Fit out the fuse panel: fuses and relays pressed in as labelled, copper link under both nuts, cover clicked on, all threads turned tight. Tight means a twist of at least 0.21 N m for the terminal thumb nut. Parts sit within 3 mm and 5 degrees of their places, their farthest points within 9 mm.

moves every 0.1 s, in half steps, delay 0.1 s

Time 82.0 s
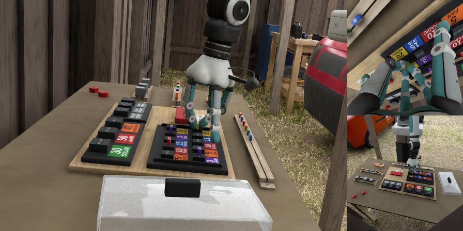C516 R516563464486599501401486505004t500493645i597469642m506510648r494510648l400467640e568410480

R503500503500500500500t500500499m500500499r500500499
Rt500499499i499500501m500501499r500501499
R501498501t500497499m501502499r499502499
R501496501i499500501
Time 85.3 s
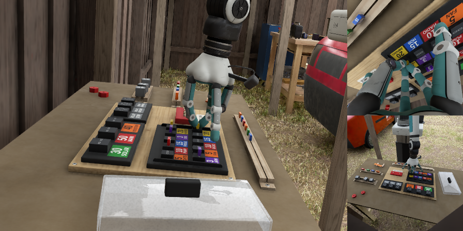C516 R516562464486599501401486505002t500493646i594469643m506508647r494508647l407470644e569409480

R503516503i498501501l503501501
R503516503i497501501l504501502
Rt500525481r515479482
R504514504i497501501
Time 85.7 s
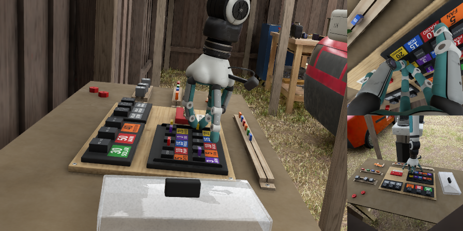C516 R516563464485599500401485505002t500493645i591470644m506508647r495508647l411471645e568410480

hold
Rt500519486m488484487r511483487
R503506503t500507496i501500500m496494496r504494496
R503500503t500499500m500499500r500499500
R501498501m500500499r500500499
Rt500499500m500500499r500500499
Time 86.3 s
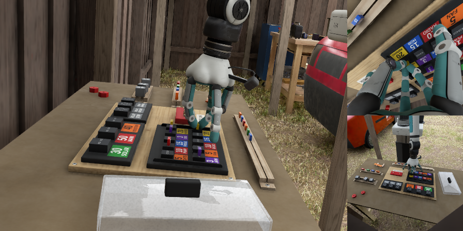C516 R516562464486599501401486505005t500492646i591471644m507510647r494510648l411471645e569410480

R503496503t500499500m500500499r500500499
R503490503t500497499m501502499r499501499
R509476503t500493500i507498496m503504500r497504500l492497496
R520464503500500497500t500491500i513496492r496505499l487496492
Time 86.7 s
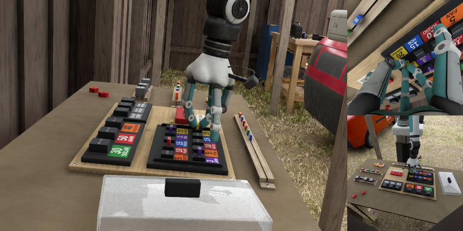C516 R516561464486599501401486505009t500489646i592471644m508511647r493511647l411471645e570408480

R550468504499500493500t500493501i516495489m503504500r497504500l487496492
R581482503500500489500t500497501i512496491l487496491
R602494505498500487500i510496492l490497493
R605502504498500487500l492497494
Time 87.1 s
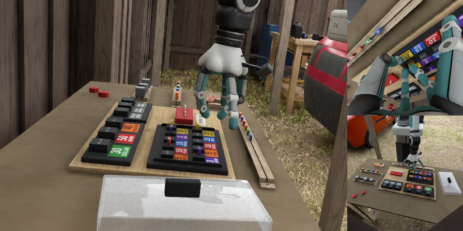C516 R529556464492600501400492505020t500482646i607466634m510515646r490515647l396466636e577402481

R588522505500500489500i504498496l493498494
R565544505500500489500
R535548504i501500499
R511538503
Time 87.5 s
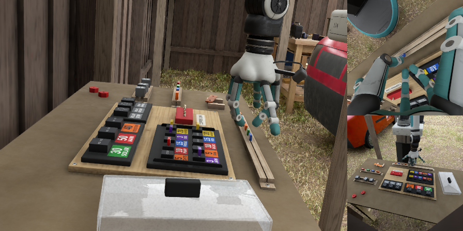C516 R546563465500600500400500505021t500482647i611464630m511515646r490515647l388464630e575404478

R501522501
R501508501
hold
hold
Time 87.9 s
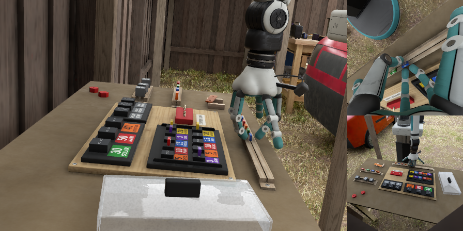C516 R546567465500600500400500505021t500482647i613463629m511515646r489515647l387464629e573406477

R501500501500502500500t500504500m498497500r502497500
Rt500505500m497496500r503496500
R501500501500500500500t500505500r503496500
R501498501500498500500t500505500m497496500r503495500
